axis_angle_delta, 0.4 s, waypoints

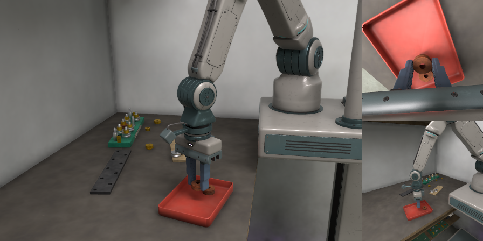R 309 362 852, 0 -1 -100, 84 -54 1, 31. Base. Camera 169 1090 1252, 23 -92 -31, -97 -23 -3

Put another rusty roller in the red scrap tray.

position: -0.1 -0.2 -2.3; gripper: 0.0
base: 0.0 0.0 0.0
